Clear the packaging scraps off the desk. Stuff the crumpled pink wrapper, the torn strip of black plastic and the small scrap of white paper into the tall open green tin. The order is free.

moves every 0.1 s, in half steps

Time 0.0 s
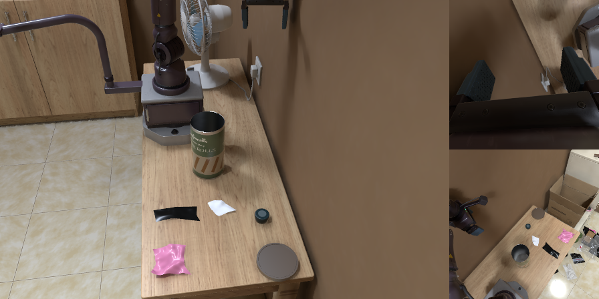C542 R527620508504598479401507515094e456581545

hold
R492510484498502501500
R480528461495506503500
R467544440492510505500
R460554424490512506500
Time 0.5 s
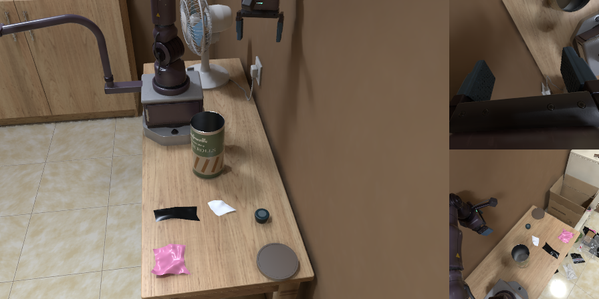C542 R522627498500597475402505520094e455581545

R457558416490514506500
R456560414490514506500
R454560415489514509500
R455560417489514509500
R457560416488514507500
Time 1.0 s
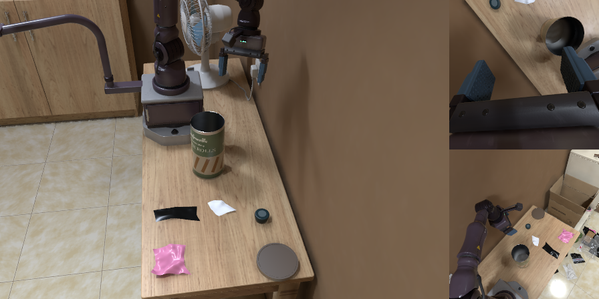C542 R510643475489594467405501532094e459582540

R456558414488514507500
R454558415488514507500
R457560416488512507500
R457560416488512507500
R457558416488514507500
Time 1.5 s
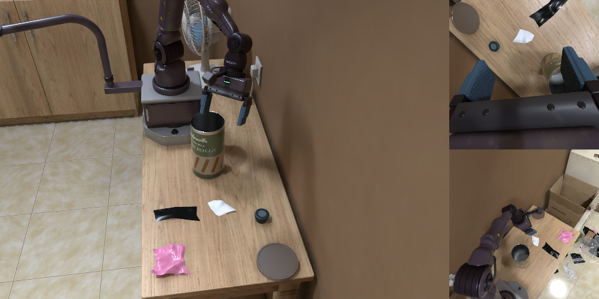C542 R498660452478589459410498543094e468584529

R457558416488514507500
R457558416488514507500
R456558414487514506500
R456558414487514506500
R457560416488514507500
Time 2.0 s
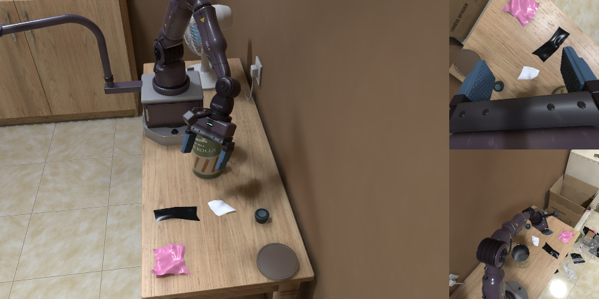C542 R486676430467582454417497555094e477593511

R457560416488514507500
R457560416488514507500e534562434
R458560418488512507500e532570435
R460566421488512507500
R463574429488514507500
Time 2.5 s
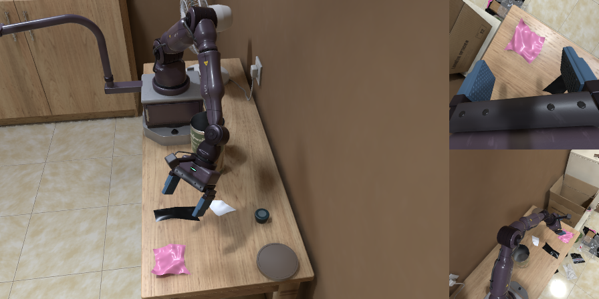C542 R474693408455575451425497566094e485610493

R466584439488514507500
R468590449487512506500
R475586464489510505500
R483572477492510505500
R493546488493506504500
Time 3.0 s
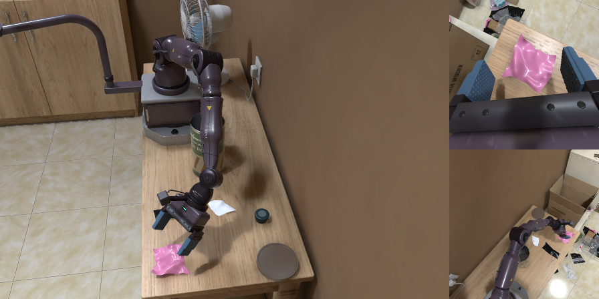C542 R467715398446568451432499574094e489633481

R500520496
R502504499
hold
R500500500500500500492
R499512498
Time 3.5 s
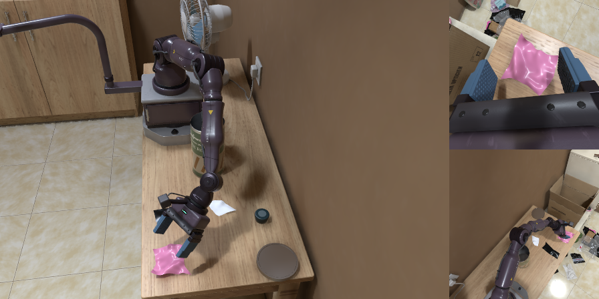C542 R467716397446567450432500573086e490636481

R497534495
R496552490
R496562490
R497556495
R500542500
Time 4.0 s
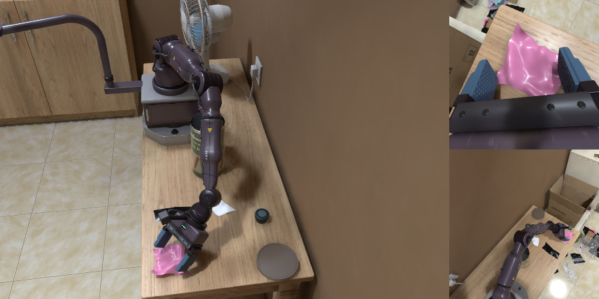C542 R466730396445567450432500574086e489648477

R500526500
R500512500500500500460
R499504498500500500490
R499504498500500500490
R497504499502500499490
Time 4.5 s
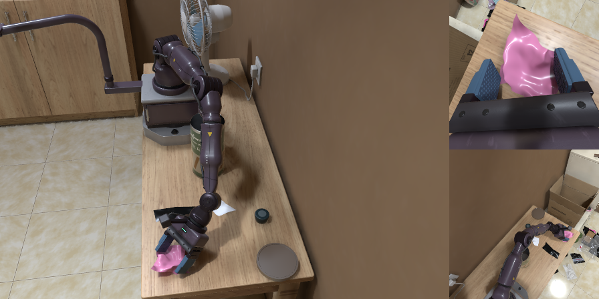C542 R466732395445567450432500573066e489651477

R497504499502500499490
R498504501500500500490
R498504501500500500490
R498504501500500500490
R499504503500500500490
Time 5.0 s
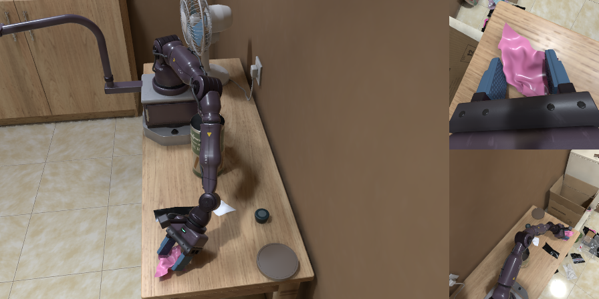C542 R466732395445567450432500573046e489651477

R499504503502500499490
R501504502502500499490
R500504500500502500490
R500504500500500500490
R501504502500500500490
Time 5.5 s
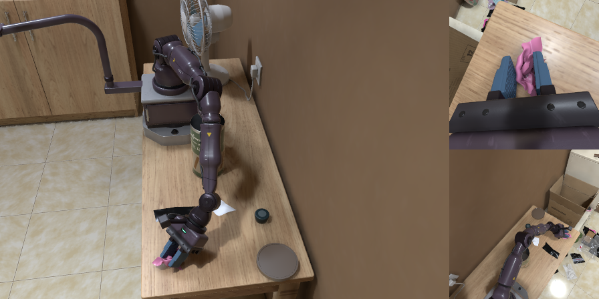C542 R466732395445567450432500574025e489651477

R499504503500500500490
R501504502502500499490
R500504500502500499492
R500504500500500500493
hold
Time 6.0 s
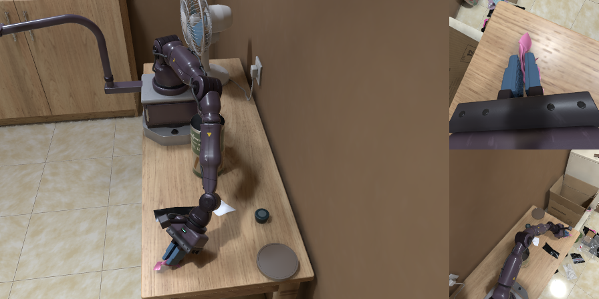C542 R466732395445567450432500574007e489651477

hold
R499504503502500499495
R499494503
R499468506
R502436511
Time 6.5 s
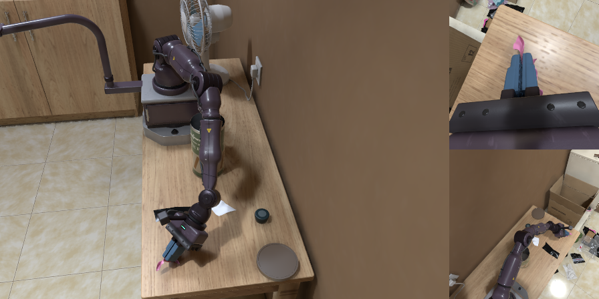C542 R466727396446568450432500574002e489648477

R507418526
R512414546500498500500
R516420563504490500500
R519428575510482496500
R521432579512476497500
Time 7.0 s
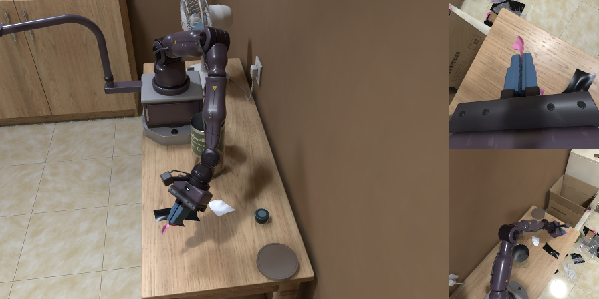C542 R470706411452570448425498566002e493622489

R522432581514470496500
R522432581516468495500
R521434579516468495500
R523434578517468497500
R524434580517468497500
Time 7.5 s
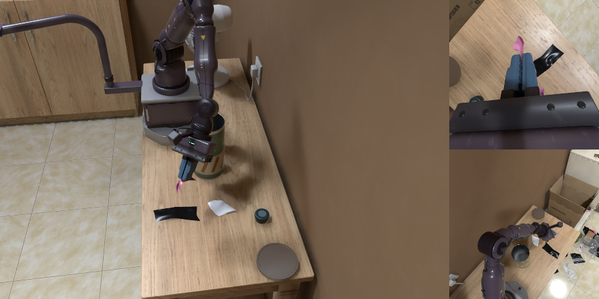C542 R476687433471579447409494541002e483597508

R523434582516468495500
R524436584516468495500
R525444588516468495500
R525454593516466495500
R526466599516466495500
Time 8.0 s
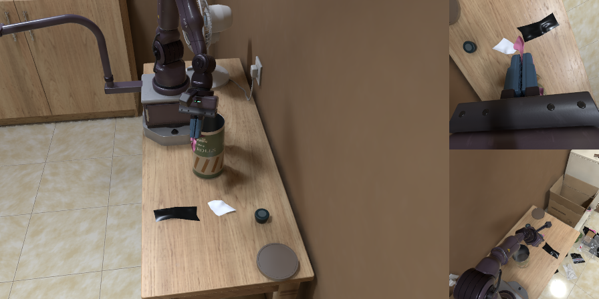C542 R482672457490587452401495512002e463583530

R529478602516468495500
R530492604516468495500
R528502601514468496500
R522506585512474497500
R517508560511482498500
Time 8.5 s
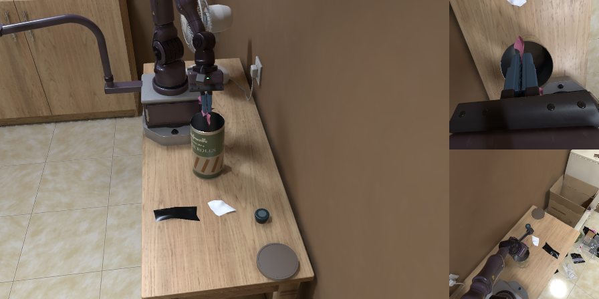C542 R489671482505592462401499485002e451582548

R509506530506490499500
R504502510
hold
hold
R499522503506500501500
R498544504514500503500
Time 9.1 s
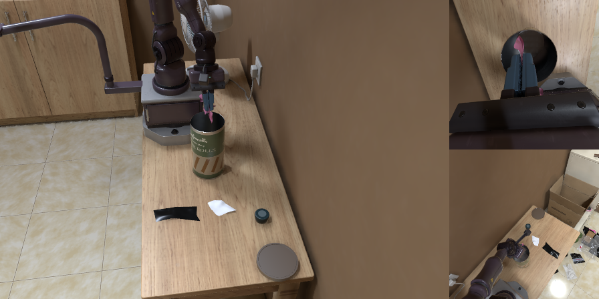C542 R489674484506593465402500483002e451582548

R496558505518500503500
R497562507518500503500
R499566506514500503500
R499564503508500502500
R498554501
